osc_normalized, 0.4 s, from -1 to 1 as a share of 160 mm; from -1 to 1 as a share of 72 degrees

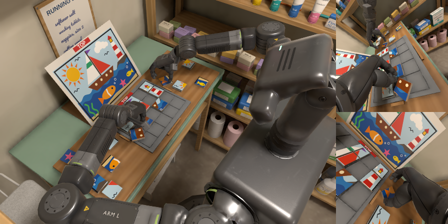R 553 -281 69, 0 0 -100, 95 30 0, 60, tips 15 10 125, 24 85 126, 6 84 126, -10 40 66, -22 39 59. L 456 -26 81, 2 -7 -100, -26 96 -7, 0, tips 15 -39 125, 24 -53 126, 6 -54 126, -9 -41 66, -21 -39 60. Base. Camera 17 349 911, 37 -47 -80, -78 -63 1

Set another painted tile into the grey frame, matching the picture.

[0.000, 0.000, 0.000, 0.000, 0.000, 0.000, -0.24, 0.000, 0.000, 0.000, 0.000, 0.000, 0.000, 0.000, 0.000, 0.000, 0.000, 0.000, 0.000, 0.000, 0.000, 0.000, -0.033, 0.077, -0.007, 0.033, 0.002, -0.248, 0.11, 0.000, 0.143, 0.000, 0.000, -0.149, 0.000, 0.000, -0.142, 0.000, 0.000, 0.000, 0.000, 0.000, 0.000, 0.000, 0.000, 0.000, 0.000]
